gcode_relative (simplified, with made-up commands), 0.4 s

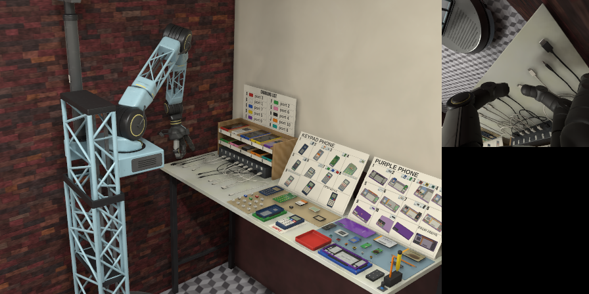R 542 349 78, 6 -19 -98, 75 66 -9, 21, tips 0 -23 158, 30 125 157, 0 21 160, -30 125 157. Camera -784 -1841 1063, 55 76 -34, 81 -58 1

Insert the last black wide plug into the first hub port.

G91 G1 X-42.6 Y0.9 Z-16.3 A0.0 B0.0 C-0.2 S20.5
